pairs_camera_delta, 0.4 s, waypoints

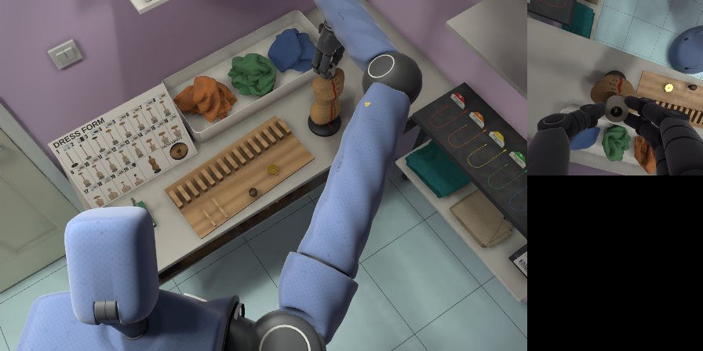R 212 -349 1663, 5 46 89, -67 67 -31, 26, tips 0 -25 176, 15 24 177, -15 24 177. Base. Camera 1668, -5 -45 -89

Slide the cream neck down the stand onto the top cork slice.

position x=+1 y=+4 z=+9 grip=-15 thumb thumb_x=+0 thumb_y=+7 thumb_z=-2 index index_x=+0 index_y=-6 index_z=-2 middle middle_x=+0 middle_y=-6 middle_z=-2 | base forward=+0 left=+0 turn_left=+0.0
